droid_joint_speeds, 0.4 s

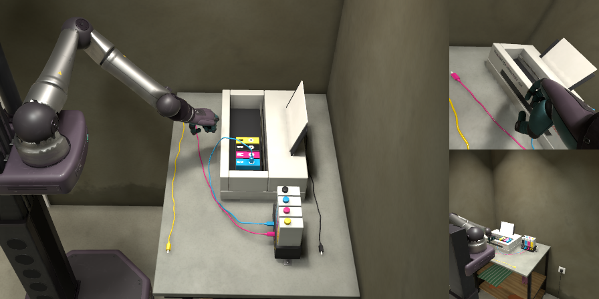R joints -80 81 -58 106 -36 -40 96, 502 305 124, 6 8 -99, 91 41 9, 14, tips 17 26 106, 17 68 108, 6 43 74, -10 40 66, -21 39 60. Torso joints 844. Base. Camera 556 -1031 1448, 1 69 -73, 100 -1 0

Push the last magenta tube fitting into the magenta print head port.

[0.01, 0.06, 0.42, -0.53, 0.11, 0.61, 0.46, 0.85, 0.000, 0.000, 0.000, 0.000, 0.000, 0.000, 0.000, 0.000, 0.000, 0.000, 0.000, 0.000, 0.000, 0.000, 0.000, -0.002, 0.000, 0.000, 0.000]
